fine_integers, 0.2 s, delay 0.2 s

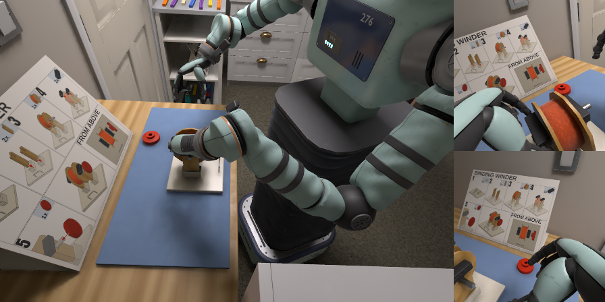R 423 -140 143, 20 57 -79, 93 -37 -3, 40, tips 13 3 105, 13 75 105, 5 37 62. L 474 29 114, -15 -42 -89, -93 38 -2, 37, tips 13 -5 104, 13 -72 105, 6 -36 59. Base. Camera 540 411 548, -26 -61 -75, -93 36 4
42328,-13980,14259,-22052,-14838,-7265,4031,1308,320,10467,1280,7548,10546,519,3675,6202,47369,2905,11404,15245,-22778,3881,3691,1349,-468,10449,1258,-7223,10529,567,-3615,5899,0,0,0

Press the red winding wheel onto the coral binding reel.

42330,-13971,14245,-22057,-14842,-7258,4038,1339,253,10464,1284,7568,10545,520,3678,6213,47599,3471,13386,15248,-22779,3879,4126,1291,-283,10451,1258,-7555,10530,568,-3653,6173,-4,-4,-1
